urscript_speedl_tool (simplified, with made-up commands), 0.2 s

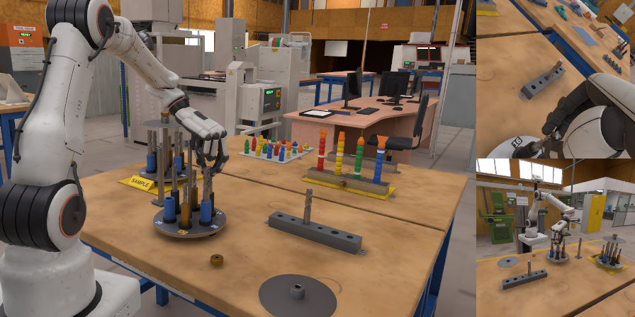R -77 355 1108, 4 100 -2, 94 -4 -32, 7, tips 22 50 177, 34 76 178, 9 81 179, -15 61 79, -31 60 72. Base. Camera 539, 1 28 96, 100 -3 0

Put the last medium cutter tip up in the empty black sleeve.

speedl(in_tool([0.002, 0.005, -0.064, 0.00, 0.00, 0.00]), a=5)
rq_move(236)
set_thumb([0.000, -0.013, 0.002])
set_index([0.001, 0.011, 0.001])
set_middle([0.000, 0.005, 0.001])
set_ring([0.000, 0.000, 0.000])
set_little([0.000, 0.000, 0.000])
set_base([0.000, 0.000, 0.00])
